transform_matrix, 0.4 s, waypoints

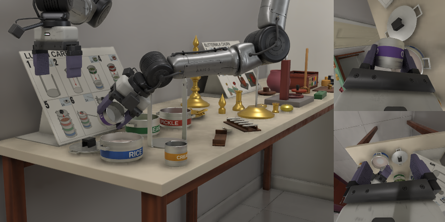R 611 -108 233, 0 0 -100, 3 -100 0, 94. L 470 -70 107, 30 -64 -71, -61 44 -66, 55. Base. Camera 1327 684 331, -82 -55 -18, -56 83 0
right matrix: 0.999 0.032 0.001 0.611 0.032 -0.999 -0.002 -0.108 0.001 0.002 -1.000 0.233; gripper: 0.094
left matrix: -0.732 -0.612 0.301 0.470 -0.632 0.443 -0.636 -0.070 0.256 -0.656 -0.710 0.107; gripper: 0.055
base: 0.000 0.000 0.000

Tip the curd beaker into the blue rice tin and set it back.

left matrix: -0.742 -0.563 0.363 0.468 -0.670 0.622 -0.406 -0.074 0.003 -0.544 -0.839 0.105; gripper: 0.051
